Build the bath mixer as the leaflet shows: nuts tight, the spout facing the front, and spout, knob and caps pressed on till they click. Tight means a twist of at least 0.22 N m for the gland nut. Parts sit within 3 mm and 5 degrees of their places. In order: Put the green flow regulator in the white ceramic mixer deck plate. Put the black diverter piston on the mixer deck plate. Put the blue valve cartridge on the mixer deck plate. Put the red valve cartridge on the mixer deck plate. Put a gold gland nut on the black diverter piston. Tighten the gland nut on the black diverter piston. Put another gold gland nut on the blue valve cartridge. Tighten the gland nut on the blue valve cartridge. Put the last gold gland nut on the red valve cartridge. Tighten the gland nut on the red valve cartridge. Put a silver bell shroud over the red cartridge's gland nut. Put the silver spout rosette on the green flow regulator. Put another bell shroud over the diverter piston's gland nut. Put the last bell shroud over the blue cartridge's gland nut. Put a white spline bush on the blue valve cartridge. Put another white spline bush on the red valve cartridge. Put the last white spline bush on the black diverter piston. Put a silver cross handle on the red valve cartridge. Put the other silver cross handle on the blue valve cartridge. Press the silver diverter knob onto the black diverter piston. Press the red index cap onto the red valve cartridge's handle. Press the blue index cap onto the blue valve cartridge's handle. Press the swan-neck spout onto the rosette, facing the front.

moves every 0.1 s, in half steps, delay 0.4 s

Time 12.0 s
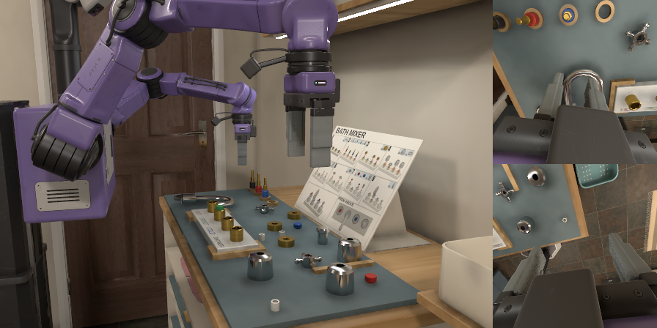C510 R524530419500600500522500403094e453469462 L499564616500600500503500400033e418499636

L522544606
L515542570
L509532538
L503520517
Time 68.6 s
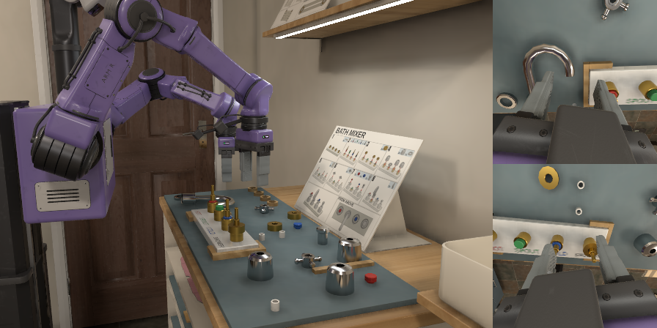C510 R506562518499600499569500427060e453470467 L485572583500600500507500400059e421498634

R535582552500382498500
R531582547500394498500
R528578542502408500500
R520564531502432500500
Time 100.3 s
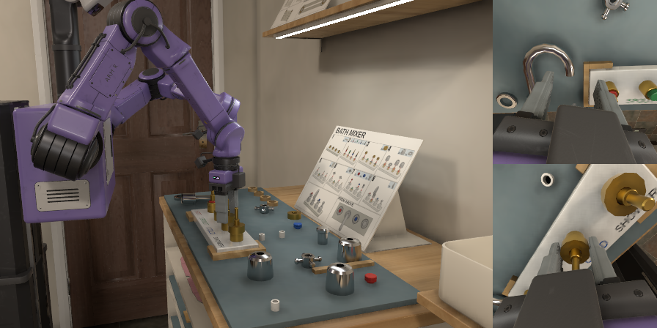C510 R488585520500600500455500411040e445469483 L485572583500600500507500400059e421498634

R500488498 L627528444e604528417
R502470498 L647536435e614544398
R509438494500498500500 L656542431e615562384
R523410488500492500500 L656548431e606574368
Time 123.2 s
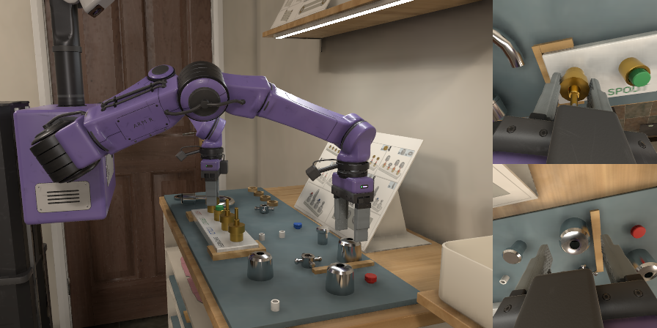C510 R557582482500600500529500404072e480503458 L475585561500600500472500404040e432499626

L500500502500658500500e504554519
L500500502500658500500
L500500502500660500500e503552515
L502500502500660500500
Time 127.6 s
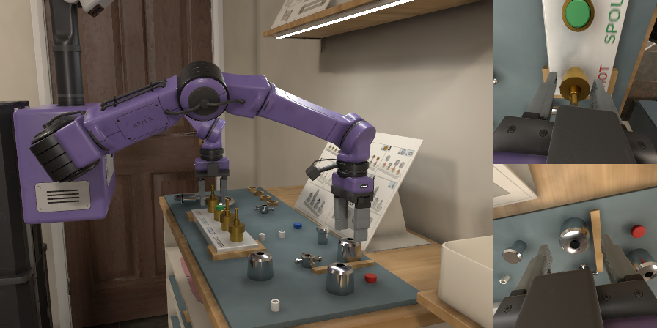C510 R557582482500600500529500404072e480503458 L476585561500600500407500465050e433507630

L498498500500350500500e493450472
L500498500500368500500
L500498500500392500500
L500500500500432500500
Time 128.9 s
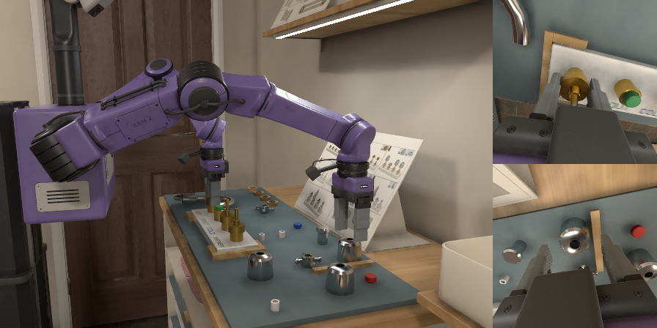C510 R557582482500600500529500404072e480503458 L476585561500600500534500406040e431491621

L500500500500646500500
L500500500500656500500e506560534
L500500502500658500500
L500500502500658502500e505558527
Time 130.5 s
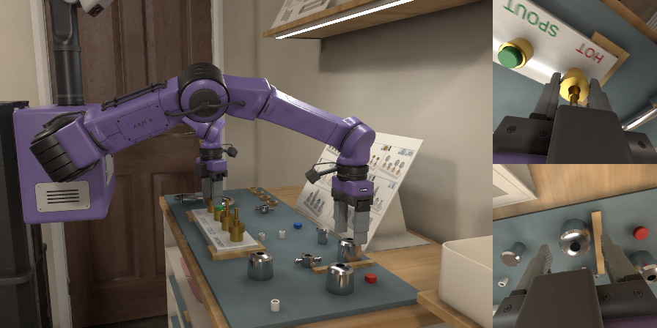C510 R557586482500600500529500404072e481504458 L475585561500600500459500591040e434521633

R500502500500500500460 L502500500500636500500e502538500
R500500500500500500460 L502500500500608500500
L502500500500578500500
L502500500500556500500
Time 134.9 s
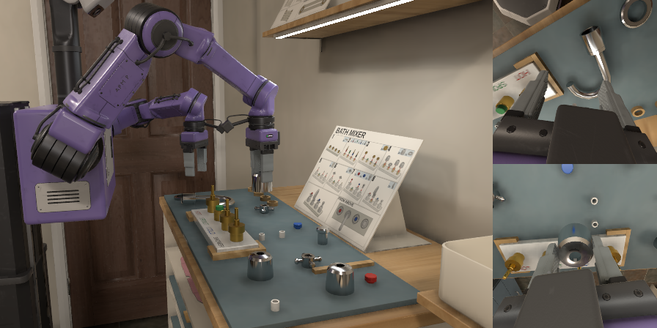C510 R503559535501600500541500409049e454472474 L456569599501600499509501600074e395524651

R399518596502494500500e504518540 L463602566502444502500
R429526570e517522528 L479588537502468500500
R457528542 L491566516502484500500
R480522518 L497538505
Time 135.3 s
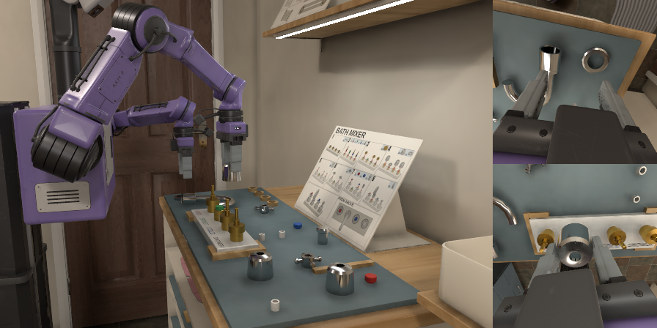C510 R485558552501600500544500410049e446471484 L447579616501600499459501591074e370532651

hold
hold
hold
hold
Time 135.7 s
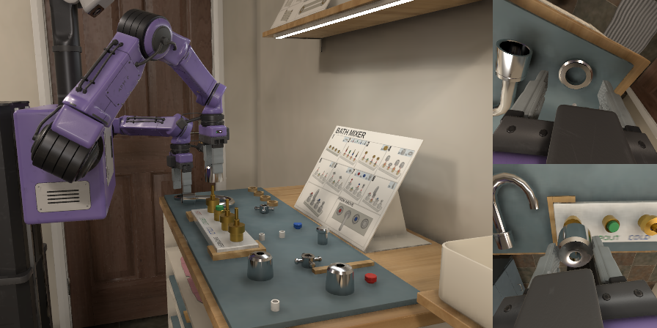C510 R476562561500600500545500411049e448474489 L444591621500600500447500585074e365534649

hold
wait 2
R500498498
hold
hold
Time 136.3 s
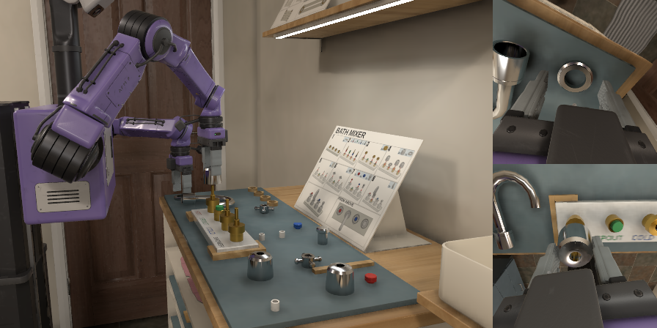C510 R475563561500600500546500411049e448474489 L444592621500600500447500585074e365534649

R500506498 L498508500
R498512498 L498518500
R498526498 L496526499
R498538498 L498526498
R500550500 L498520498
R500554500 L500510500500500500460
R500546500 L500504500500500500460
R500536498 L500500500500500500460
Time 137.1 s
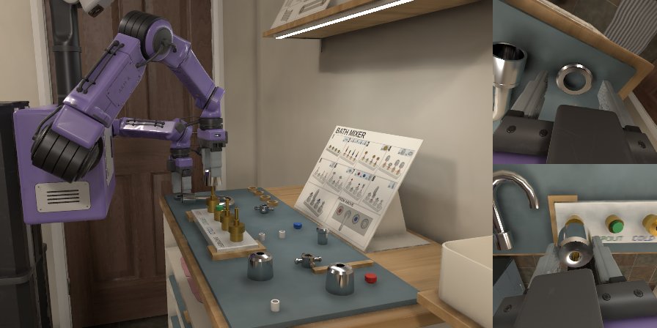C510 R475566561500600500545500411049e449475489 L444595621500600500447500585074e365534649

R500530498e515514505 L500500500500500500490
R500530500e520516502 L500500500500500500490
R498534500e526520501 L500500500500500500490
R500538500
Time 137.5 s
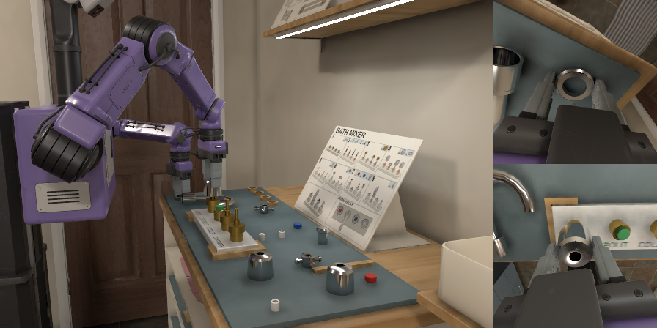C510 R475573561500600500546500411049e450477492 L444596621500600500447500585053e365534649

R500536500
R500530500
R500524500
R500518500e514512501
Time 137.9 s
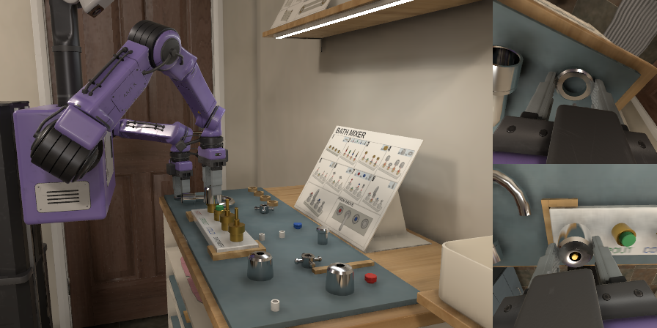C510 R475579561500600500546500411049e454480492 L444596621500600500447500585052e365534649

hold
R500504500
hold
hold
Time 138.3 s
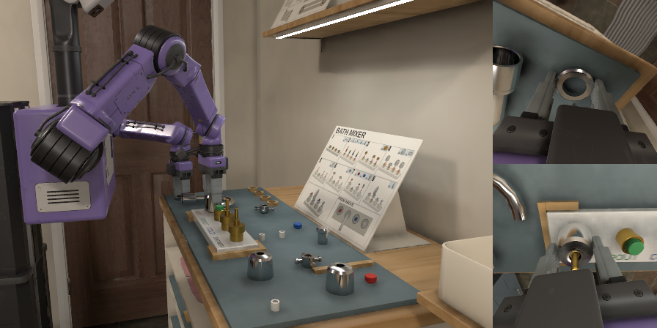C510 R475584561500600500546500411049e455482494 L444596621500600500447500585052e365534649

hold
hold
R500500498500500502514
hold
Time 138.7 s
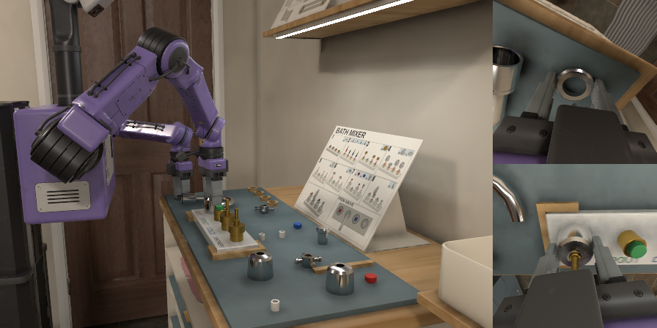C510 R475584561500600501546500411049e456483493 L444596621500600500447500585052e365534649

R500500500
R500500500
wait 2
R500494500 L500492498
R500482500 L500482498
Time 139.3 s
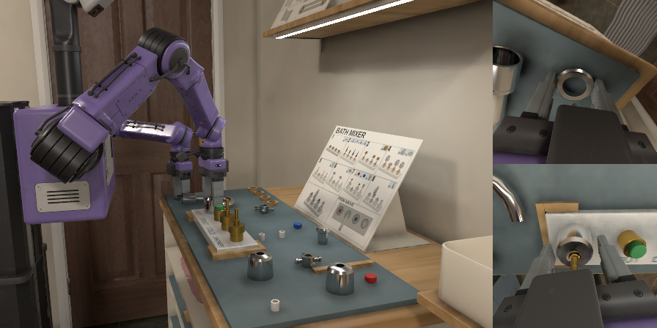C510 R475585561500600501545501411063e456483493 L444596621500600500447500585052e365534649

R500456498 L501458496
R501424496 L504430491500498500500
R504392489 L511402474500496502500
R511368478 L524382452500492502500
R523358458e483454429 L535378425500490502500
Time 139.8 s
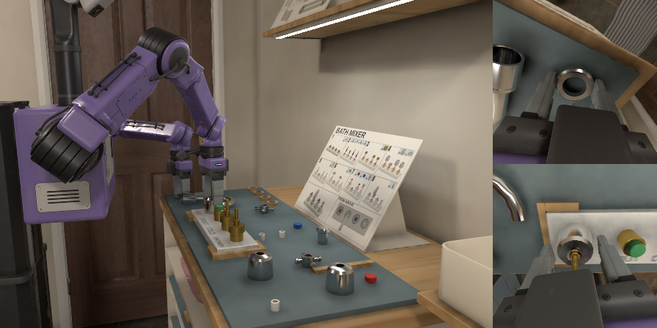C510 R475582561500600500546500411063e456482492 L444594621500600500447500585052e365534649

R537362436e488458416 L548386403500486500500
R552380412e495466403 L555404385500482500500
R564404390e500474398 L560422371500480500500
R574430374498500500509e504484395 L564440362500478502500e661440479
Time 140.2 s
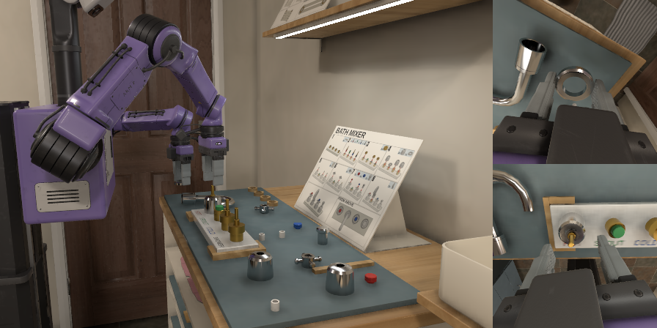C510 R477563558500600501545501411063e452475484 L446577615500600500444500583052e372531651

R580454363e509494394 L567456356500478500500e662440463
R583476357 L568474352498478500500e660446446
R586494356 L570488351498478500500e652450430
R586510356 L568502350498476500500e645460417
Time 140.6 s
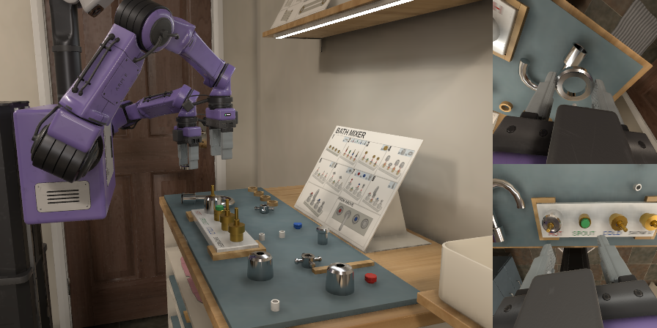C510 R487545540500600501546501411072e452470468 L457562593500600501434499575052e395522651

R586520356 L568514352498476500500
R585530358 L567532356498476498500
R583538359 L566550360498478498500e612500396
R582546361 L557568377498482498500e597518403
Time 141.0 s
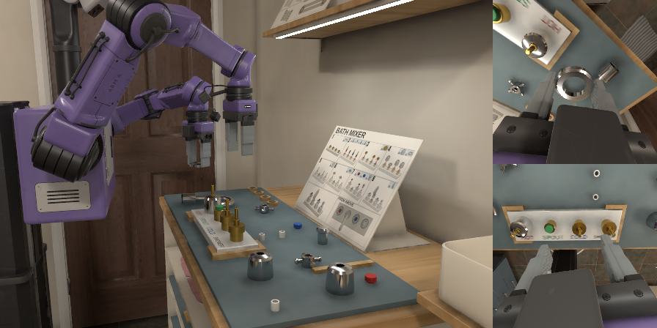C510 R499543520500600501545501411072e454471451 L467560572499600501426499568052e420513641

R582552363 L546582401498486498500e577536419
R582556363 L532582433498490498500
R579560367498500500500e524556442 L518568463
R577566368e525558448 L507546485
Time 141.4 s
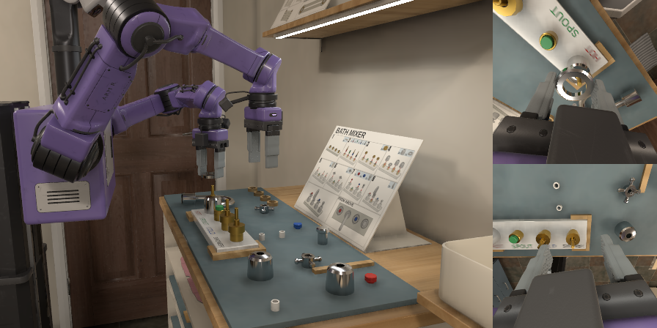C510 R513548498500600501546501411072e456476438 L477566550499600501419499558052e440511624

R577570370e526562452 L501524494
R574578372498500500500e528560463
R574584374e531564469 L500504500
R568588383
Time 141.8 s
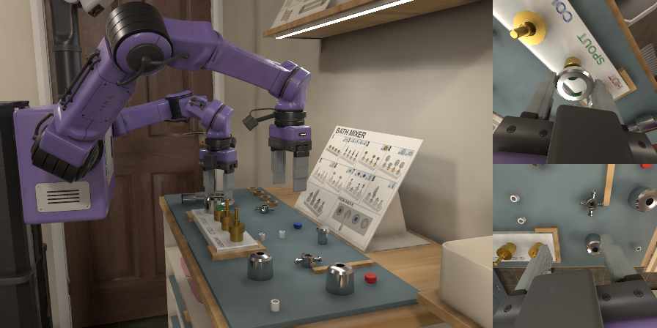C510 R526557476500600501546501411072e460485428 L481577541500600500416500554052e446517617

R561586400
R545576425
R530560451
R515540474
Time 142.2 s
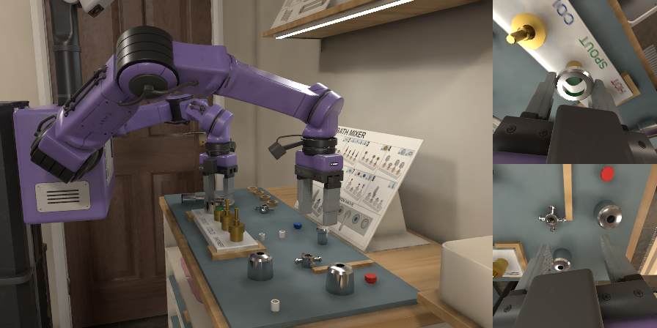C510 R539572454499600501546501411072e464495422 L481579541500600500416500554052e447518617

R506522489
hold
hold
hold
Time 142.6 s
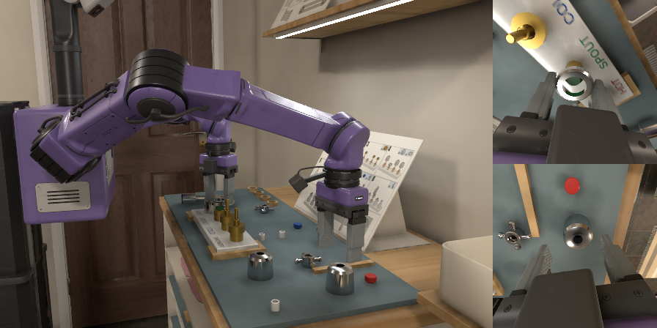C510 R544581446499600500546501411072e468501422 L481579541500600500416500554052e447518617

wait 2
R500508502 L500502498
R499518504 L501508496
R497538504 L501516496
R500550502 L500522498
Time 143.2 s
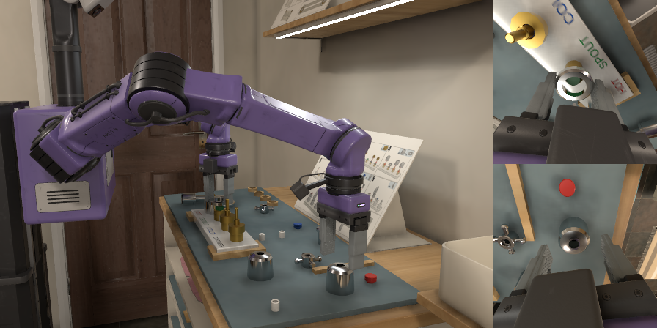C510 R544582446500600500546500411072e468502422 L481579541500600500416500554052e447518617

R500550502 L500524500
R500540500 L500524500
L500526500
R498510500500500500460 L500530500
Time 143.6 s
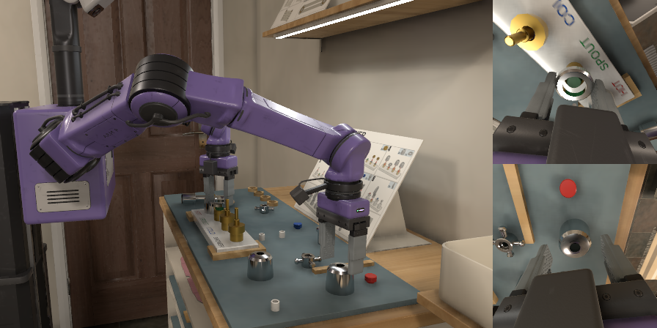C510 R544587446500600500546500411072e469503422 L482581541500600500416500554052e447518617

R498502500500500500460 L500532500e504526499
R500502500500500500460 L498532500
R500500500500500500490 L500528500
R500500500500500500490 L500522500
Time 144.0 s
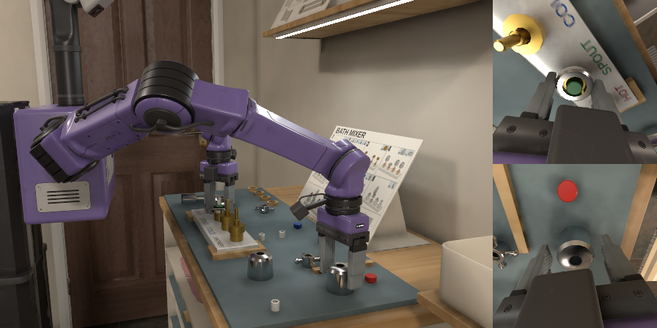C510 R544592446500600500546500411064e470505423 L482585541500600500416500554052e448521617

R500500500500500500490
hold
hold
hold
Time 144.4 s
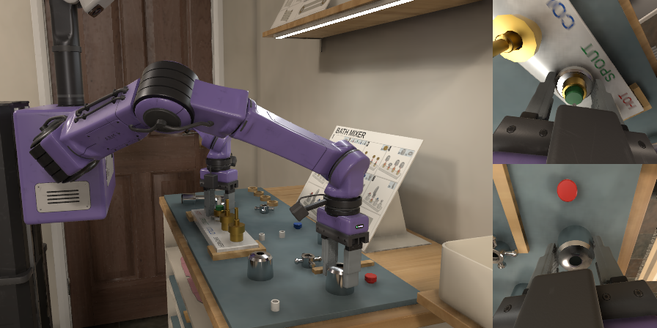C510 R544592446500600500546500411050e470505423 L482590541500600500416500554052e448524617

hold
R500488502e495500493 L500500500500500500512
R495472507
R479446524
R458424547
R430414574 L498490502
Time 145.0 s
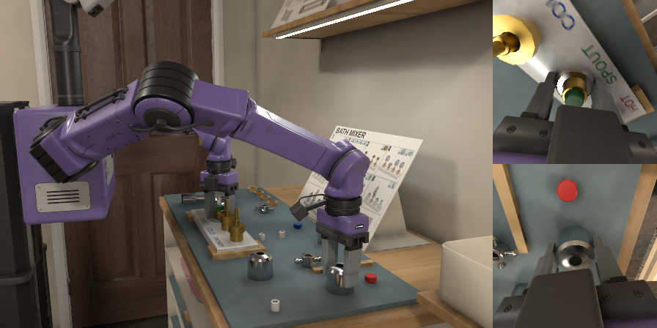C510 R544592446500600500546500411050e470505422 L482591541500600500416500554052e448524617

R412412595e454436495 L498474502
R397422608e453436501 L499446504
R392430615e457438510 L504420509500502500500
R387438620e462438519 L516394523500506500500
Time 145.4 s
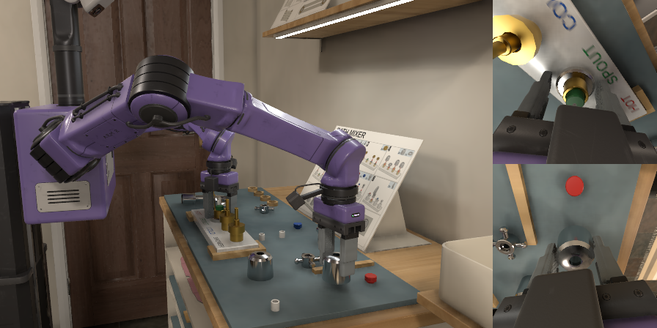C510 R541584450500600500546500411050e466499421 L482591540500600500416500554064e448524617

R384444622e466440528 L526382544500510500470
R383452626e470442537 L543390572500516500500
R383460626e475446546 L557412595500522500500
R391474619 L569448614500526502500
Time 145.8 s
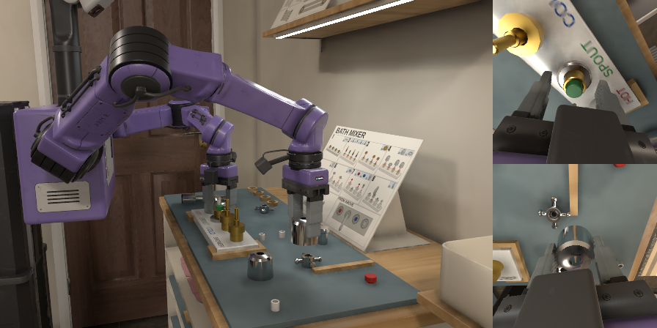C510 R525571467501600500546499411050e459489422 L482582541500600500416500555064e447518618

R402488605 L574484621500528502500
R428504577 L566518609500526500500
R451514550 L554540590500520500500e489546526
R475514526 L535546560502514498500e495542517
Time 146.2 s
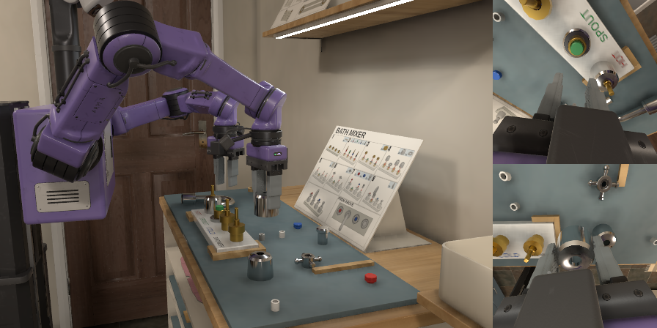C510 R506563487500600499546499411050e454479428 L489565553500600500422500562034e441514623

L520540533e500536508
L510526512e499522506
R500500500 Le500510502
R500500500 L500504502500500500500
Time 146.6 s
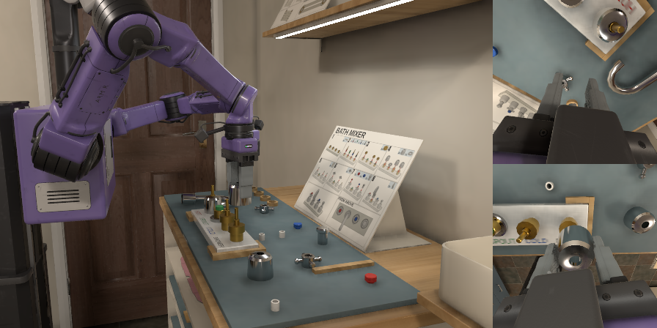C510 R494564500500600499546500411050e453476435 L500568571499600499432500573034e439520628

hold
hold
hold
R500504500
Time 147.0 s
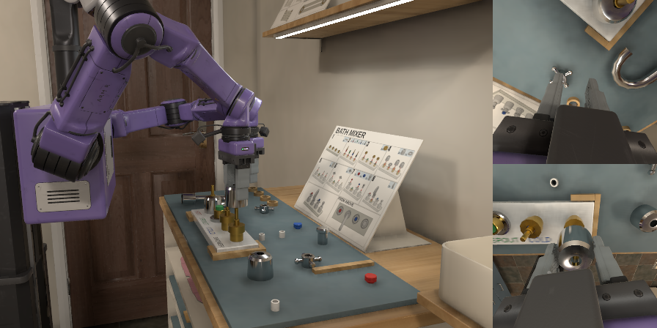C510 R494565500500600500546500411050e454476435 L501571572500600500433500574034e439522629

R500512502
R498526502
R500540502
R498550500e523514507
R500552500e525516507
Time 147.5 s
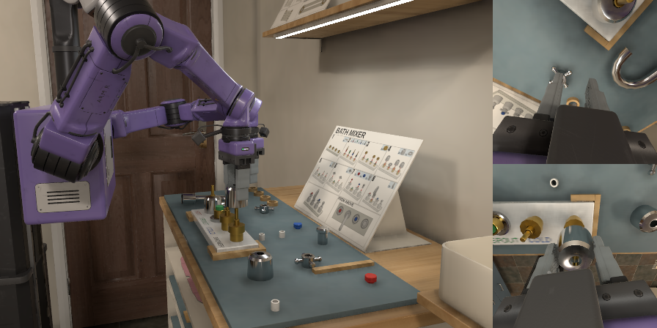C510 R494565500500600500546500411050e454476435 L501571573500600500433500574034e439522629

R498546500
R500536500
R500530500
R500528500
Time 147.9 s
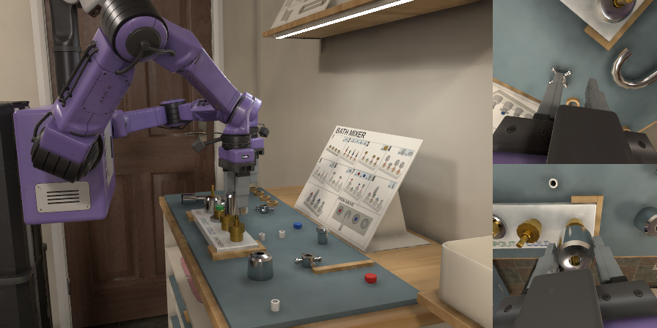C510 R494572500499600500546500411050e457478436 L501571573500600500433500574034e439522629

R498534500
R498538500
R500536500
R500530500
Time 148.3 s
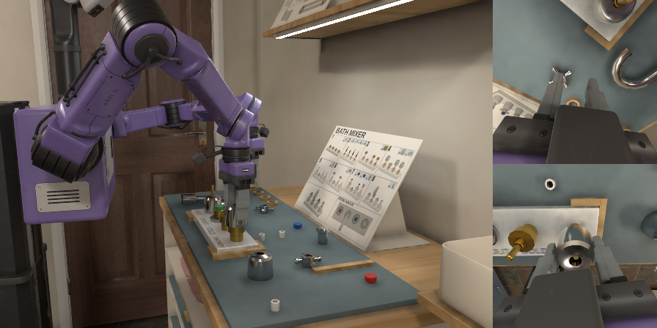C510 R494578500500600500546500411050e460479438 L501572573500600500433500574034e439522629

R500522500
R500516500
R500512500
R500506500
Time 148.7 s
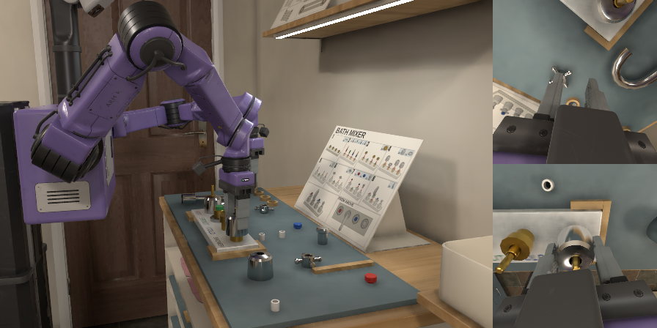C510 R494584500499600500546500411050e462481440 L501572573500600500433500574034e439522629

hold
hold
R500502500500500500512
hold
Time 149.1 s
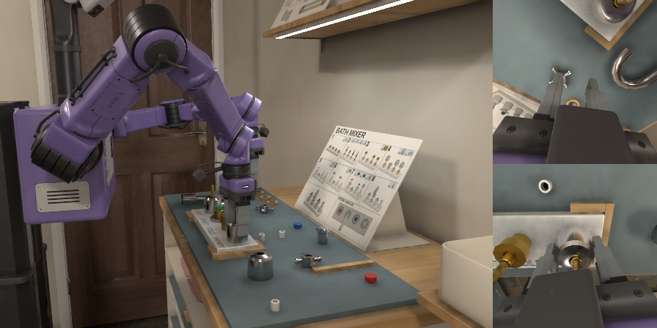C510 R494586500500600500546500411050e463481441 L501571573500600500433500574034e439522629

hold
hold
R498492500e498502491
R498480500
R500456500
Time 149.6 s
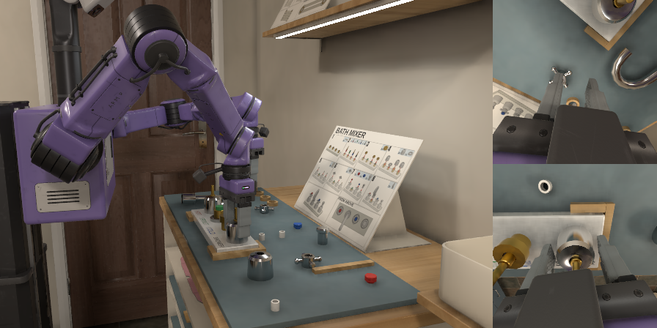C510 R494587500500600500546500411062e463481441 L501572573500600500433500574034e439522629

R500426500
R504396493e456474467
R506372481e446474455
R514376460500500500500e444482444
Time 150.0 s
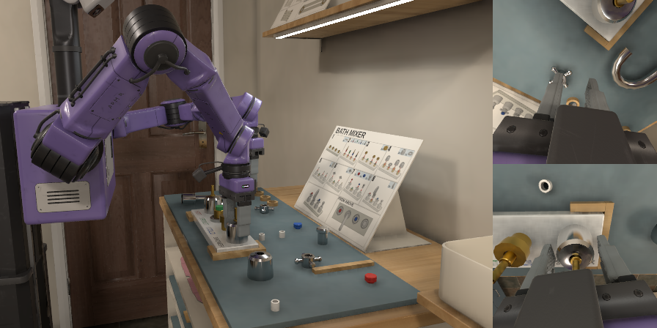C510 R494583500500600500546500411062e462481439 L501572573500600500433500574034e439522629

R521400437e449494437
R530448410500500500509e461514429
R539498387e475534422
R543544374e487550420
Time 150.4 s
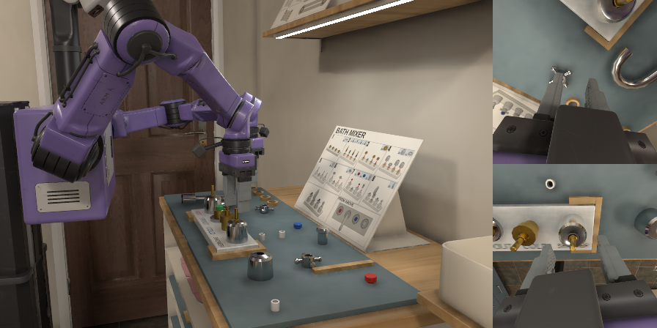C510 R495566498500600500546500411062e454477433 L501571573500600500433500574034e439522629

R544578372e497562424
R537594383e503564433
R532600402e508560449
R523588427e509548463 L500500500
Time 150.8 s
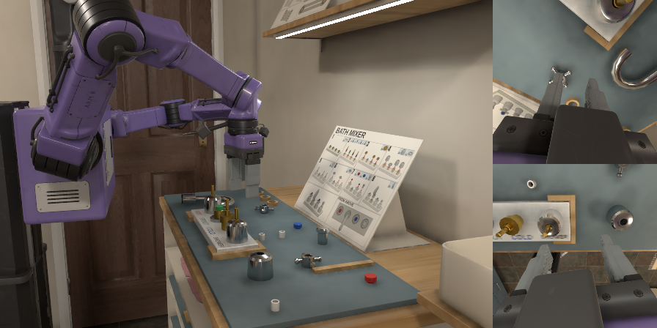C510 R500561482500600501546501411071e449481420 L501572573500600500433500574034e439522629

R514570452e511536478
R507546473
hold
hold
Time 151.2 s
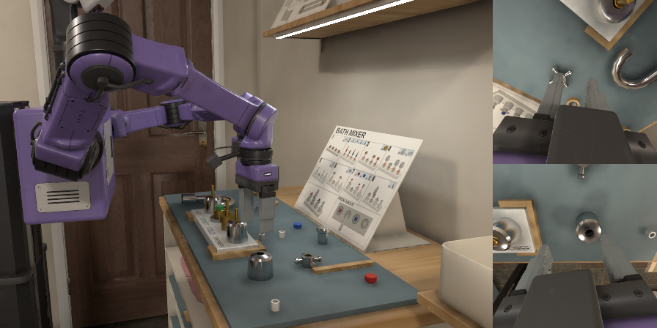C510 R506576465500600501546501411071e450491411 L501571572500600500433500574034e439522629

hold
hold
R500510500
R500520500
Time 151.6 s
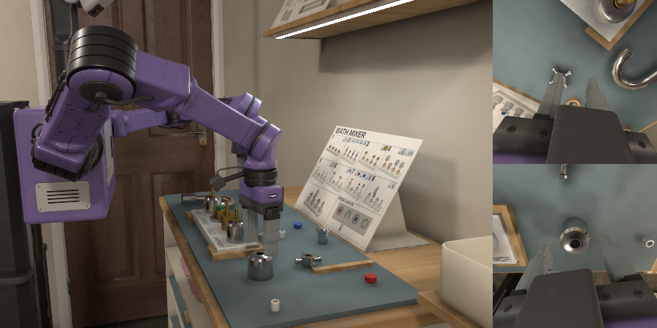C510 R507582462500600500546500411071e451493409 L501572573500600500433500574034e439522629

R498538500
R498550500
R500550500
R500542500
R500524500
